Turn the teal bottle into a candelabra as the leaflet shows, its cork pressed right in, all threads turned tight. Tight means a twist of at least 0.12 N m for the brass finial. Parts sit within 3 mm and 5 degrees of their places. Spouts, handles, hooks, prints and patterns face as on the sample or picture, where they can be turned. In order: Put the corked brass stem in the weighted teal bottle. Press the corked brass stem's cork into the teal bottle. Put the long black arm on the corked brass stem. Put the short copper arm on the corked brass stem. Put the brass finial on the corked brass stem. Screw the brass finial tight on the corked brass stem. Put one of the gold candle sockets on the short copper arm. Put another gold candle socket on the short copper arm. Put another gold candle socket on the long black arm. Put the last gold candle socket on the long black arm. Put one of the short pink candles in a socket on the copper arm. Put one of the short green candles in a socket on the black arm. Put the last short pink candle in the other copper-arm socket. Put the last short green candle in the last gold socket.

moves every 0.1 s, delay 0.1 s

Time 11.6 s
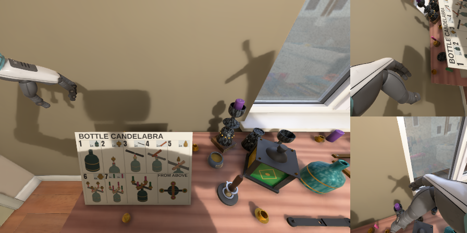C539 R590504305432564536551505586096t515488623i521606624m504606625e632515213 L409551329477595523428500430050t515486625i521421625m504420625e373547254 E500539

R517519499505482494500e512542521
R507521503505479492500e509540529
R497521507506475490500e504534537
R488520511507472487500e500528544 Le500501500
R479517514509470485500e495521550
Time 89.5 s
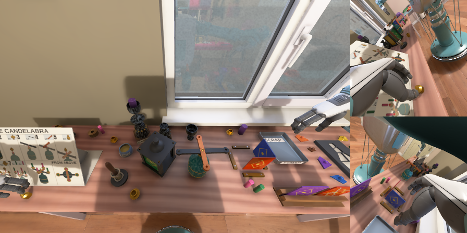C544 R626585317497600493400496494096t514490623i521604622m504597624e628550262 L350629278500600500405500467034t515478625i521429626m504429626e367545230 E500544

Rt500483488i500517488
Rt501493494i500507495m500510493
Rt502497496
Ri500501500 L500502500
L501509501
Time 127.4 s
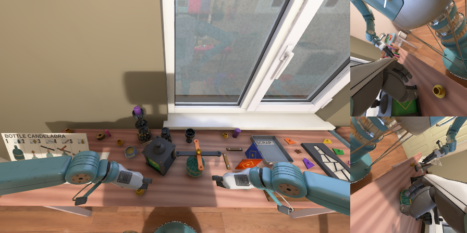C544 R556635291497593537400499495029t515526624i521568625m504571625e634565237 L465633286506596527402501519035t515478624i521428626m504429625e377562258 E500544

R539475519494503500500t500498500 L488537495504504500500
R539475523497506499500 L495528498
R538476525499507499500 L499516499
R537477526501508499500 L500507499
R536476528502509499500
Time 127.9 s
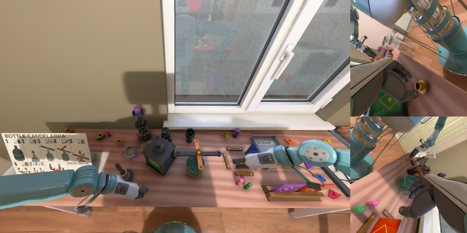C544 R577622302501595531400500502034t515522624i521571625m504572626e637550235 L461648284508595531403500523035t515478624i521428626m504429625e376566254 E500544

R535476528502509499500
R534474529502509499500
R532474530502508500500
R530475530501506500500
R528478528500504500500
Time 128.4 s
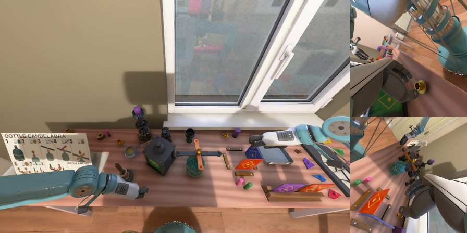C544 R595609317506594533402500517034t515522624i521571625m504572626e638545234 L461648284508595531403500523035t515478624i521428626m504429625e376566254 E500544

R523481523499502500500
R517486517499502500500
R510492510
R505497505
R501499501500500500500
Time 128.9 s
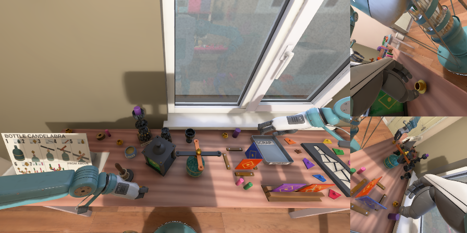C544 R604601326507595532402500521034t515522624i521571625m504572626e636550240 L461648284507595531403500523035t515478624i521428626m504429625e376566254 E500544

hold
hold
L501507502
L501514503501500500500
L501516502e505506506
L500514500
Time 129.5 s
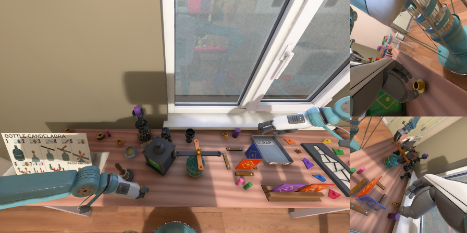C544 R604601327507595532402500521034t515522624i521571625m504572626e636550240 L461651285507594532403500523035t515478624i521428626m504429625e377568255 E500544

L500508500
hold
L500500500
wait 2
L499501500t500496500i500506500m500505500
L499502500
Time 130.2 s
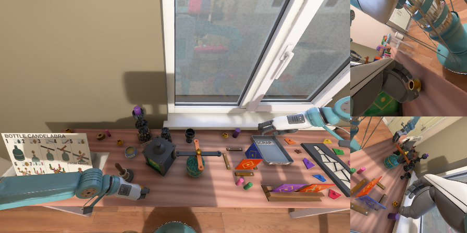C544 R604601327507595532402500521034t515522624i521571625m504572626e636550240 L461654285508594532403500523034t515478624i521428626m504429625e378569256 E500544

L500503500t500496500i500506500
Lt500496500i500506500m500505500
L500502500i500506500m500505500
Lt500497500i500506500m500505500
Lt500502500i500501499m500505500
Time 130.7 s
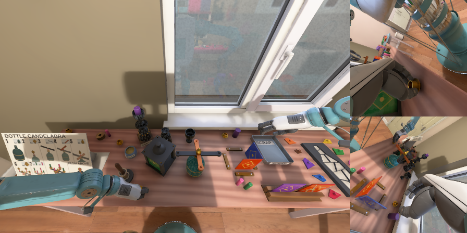C544 R604601327507595532402500521034t515522624i521571625m504572626e636550240 L461655285508594532403500523021t515473624i521437626m504437625e379570257 E500544

Li500500499m500505500
Lt500501500m500505500
Lt500498500i500501500m501500500
L500499500t500493499i500504499m501500499
L500497500t500491498
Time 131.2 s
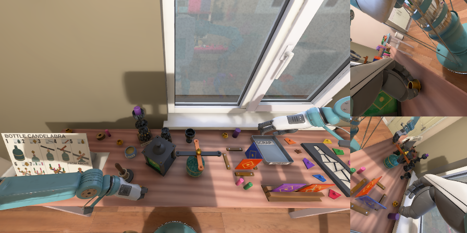C544 R604601327507595532402500521034t515522624i521571625m504572626e636550240 L461655285507594532403500523020t515475624i521438625m504441626e379570257 E500544

L500490500i500504499m500502499
L501480500500501500500t500493499i499504499m500504499
L508469502t501492498i499506498m500505498
L516463504500502500500
L528463505500503500500t501490498i500507498m500505498
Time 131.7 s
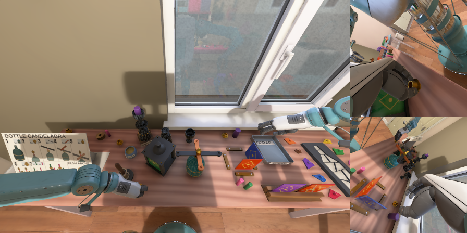C544 R604601327507595532402500521034t515522624i521571625m504572626e636550240 L463645286508594532403500524017t516472624i521439625m504440625e377566256 E500544

L539466506500503500500t500490498i500506499
L544468508500503500500
L545469508500503499500
L545469508500503499500
L545469507500503500500e535501539
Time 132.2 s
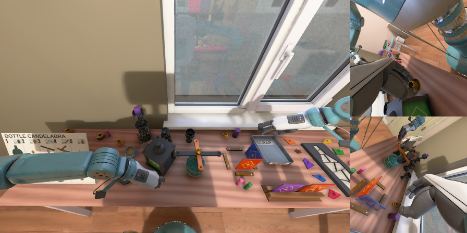C544 R604601327507595532402500521034t515522624i521571625m504572626e636550240 L483628289510594532404500529017t516472624i521440625m504441625e386569269 E500544

L546469508500503500500e539497539
L546469508500503500500e541495536
R500500500 L545469508500503499500e543493532
L545469507500503499500e544490529
L545469508500503500500
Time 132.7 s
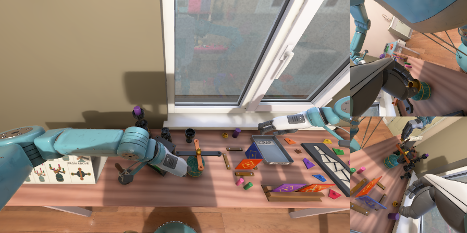C544 R604601327507595532402500521034t515522624i521571625m504572626e636550240 L507612293512594531406500535017t516472624i521440625m504441625e406567288 E500544

L544472508500503500500
L540485507500503499500
L534499506500503499500t499489497i500507497
L520512503t499487496i500508497
L507516501t500486496i499509497m500505498
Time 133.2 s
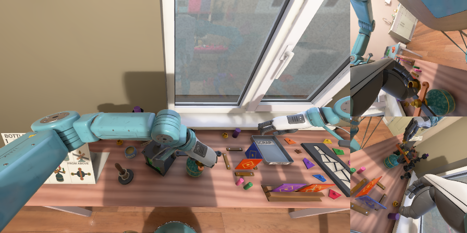C544 R604601327507595532402500521034t515522624i521571625m504572626e636550240 L528604297513595530408500540016t515472624i521440625m504441625e428563298 E500544

L500511500t500488497i499507498
L499504500t500491498i499505499m500504499
hold
Li500506498
Lm501505498
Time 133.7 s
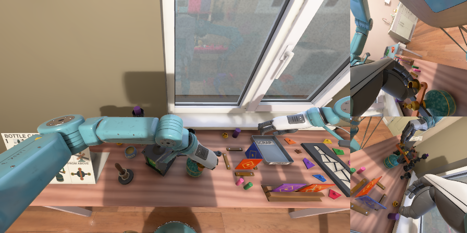C544 R604601327507595532402500521034t515522624i521571625m504572626e636550240 L528608297513594530408501540017t515472624i521440625m504440626e429566297 E500544

hold
hold
L502502500496501501500
L503504501493501501500
L502506501494500500500
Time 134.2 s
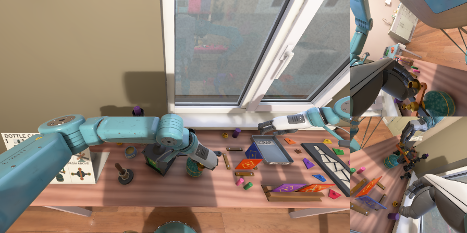C544 R604601327507595532402500521034t515522624i521571625m504572626e636550240 L529609296513596526408501540017t515472624i521440625m504441626e430566297 E500544

L501508500
L500509500
L500508500
L500505500
hold
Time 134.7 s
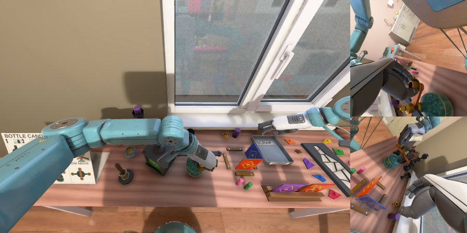C544 R604601327507595532402500521034t515522624i521571625m504572626e636550240 L529612296513596523408503540017t515472624i521440625m504441626e430568296 E500544

hold
Lt501490498
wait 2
L500500500t501495499i500502499m500502499
Lt500500499i500500501m500501500
L500499500t500501500i500499500m500499500
Lt500502500i500499500m500498500
L500498500t500502500i500498499m500497500
L500496500t500502500i500497500m500497500
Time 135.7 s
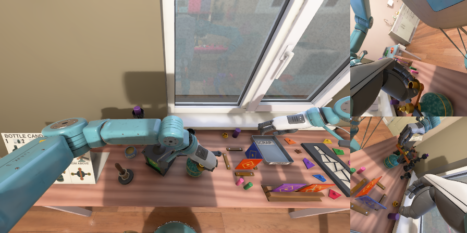C544 R604601327507595532402500521034t515522624i521571625m504572626e636550240 L529612296513596523408503540020t515474624i522439625m504439626e430568296 E500544

L500488500t500507500i500490500m500489500
L500481500500499500500t500504500
L497475500500494500500t500502500
L492474500500488500500
L481480501500483501500
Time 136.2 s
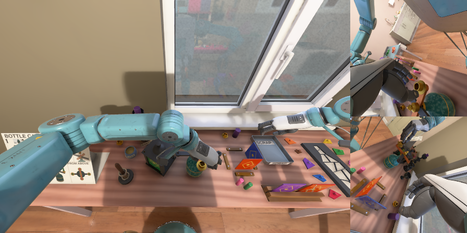C544 R604601327507595532402500521034t515522624i521571625m504572626e636550240 L528605296512596523407503537035t515479624i522429625m504428626e430564297 E500544

L470487501500481501500
L460494501500480500500i499500500e464496491
L455498501500480500500
L454500502500480501500
L455501504499481501500
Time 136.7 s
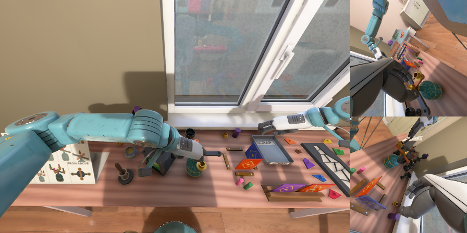C544 R604601326507595532402500521034t515522624i521571625m504572626e636550240 L512599297503596526400502504036t515479624i521428625m504428626e415561294 E500544

L456503506500481501500
L457505509500480501500
L459508512500480500500
L461510515500480500500
L462512518500480501500
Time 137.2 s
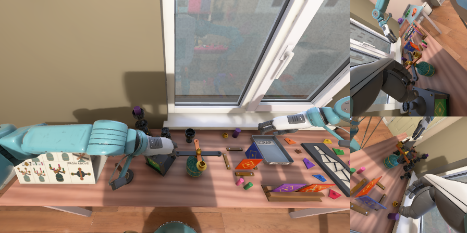C544 R604601327507595532402500521034t515522624i521571625m504572626e636550240 L489600301494597525405502469036t515479624i521428625m504428626e396563283 E500544

L463514521500480501500
L465516524500480501500
L466517526500480501500
L466518527500480501500e490500487
L466518528500481500500e491500488
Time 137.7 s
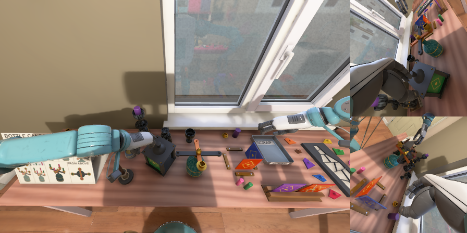C544 R604601327507595532402500521034t515522624i521571625m504572626e636550240 L469608312484597521422501437036t515479624i521428625m504428626e386564272 E500544

L466518528500481500500e494502491
L466518527500480501500e496504494
L467518527500480501500e499504496
L467518527501480501500e500504497
L466518528501480500500
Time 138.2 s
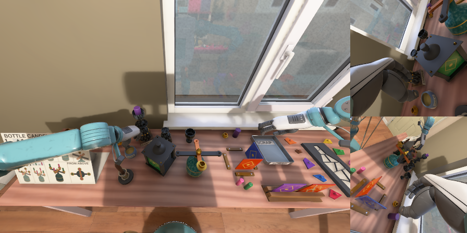C544 R604601326507595532402500521034t515522624i521571625m504572626e636550240 L451618326477596513449500414036t515479624i521428625m504428626e383565268 E500544

L466518527500480500500
L466518528500481501500
L467518527500481501500
L466518527501480501500
L466518528501480501500
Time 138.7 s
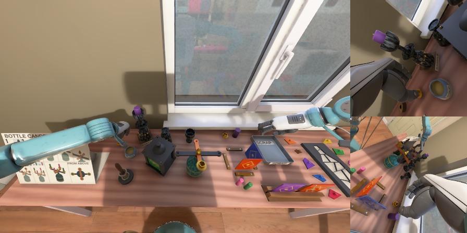C544 R604601327507595532402500521034t515522624i521571625m504572626e636550240 L433627340474596504483500402036t515479624i521428625m504428626e385568269 E500544

L467519526500480501500
L470521524500481500500
L478526518501481500500
L486530512501483501500e519513511
L494527506501489501500
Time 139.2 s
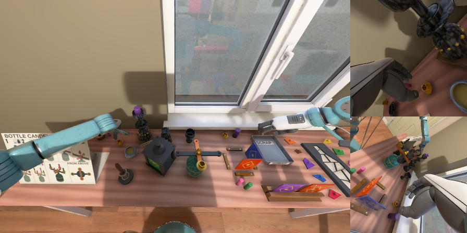C544 R604601327507595532402500521034t515522624i521571625m504572626e636550240 L417638353473596495518500402036t515479624i521428625m504428626e392574273 E500544

L498520502500495501500
L500512499
hold
hold
hold
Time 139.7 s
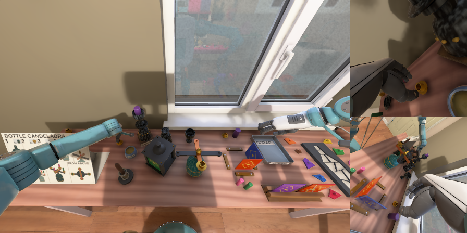C544 R604601327507595532402500521034t515522624i521571625m504572626e636550240 L416647354473596492529500404036t515479624i521428625m504428626e397578276 E500544

hold
L501507500501500499500
L502515499501499499500
L502518499
L500514499
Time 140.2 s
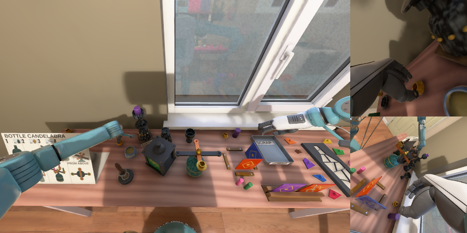C544 R604601327507595532402500521034t515522624i521571625m504572626e636550240 L416651354474596492530500404036t515479624i521428625m504428626e398579275 E500544

L500508500
hold
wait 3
L499501499499500500500t500495500i500505500m500506499
L499502499
L499503500t500495500m500506499
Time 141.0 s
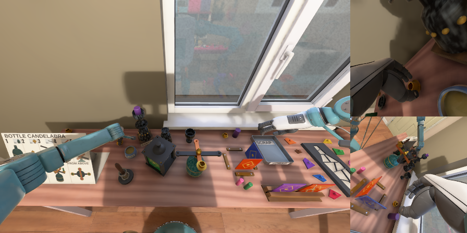C544 R604601327507595532402500521034t515522624i521571625m504572626e636550240 L416654353474596492530500404034t515478624i521429625m504429626e400581275 E500544

Lt500496500i500505500m500505500
L500502500t500496500i500505500m500504500
Lt500496500m500504500
Lt500496500i500505500m500505500
Lt500501500i500505500m500499500
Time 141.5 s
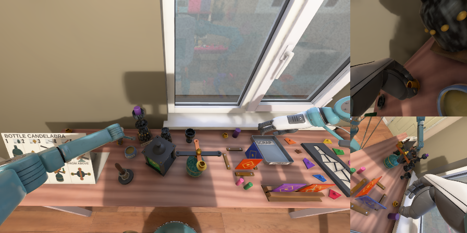C544 R604601327507595532402500521034t515522624i521571625m504572626e636550240 L416655353474596492530500404020t515472624i521437625m504436625e400581276 E500544

Li500506500m500499500
Li500507500
L500500499t500497500i500502500m500501500
L500498499t501491498i500504498m500503499
L500490500500502500500t502485497i500506497m500504499
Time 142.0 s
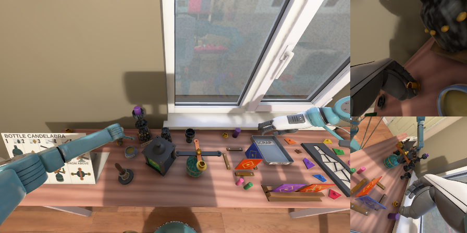C544 R604601327507595532402500521034t515522624i521571625m504572626e636550240 L416655353474596492530500404020t515474625i521441626m504436625e400581275 E500544

L500479500500504500500t502483495i500510496m500505498
L504466496500508500500
L509458492500514500500i499511496m500505498e476478493
L518455485500518500500t501486496m501506498e475476491
L524455479499519500500e478478489
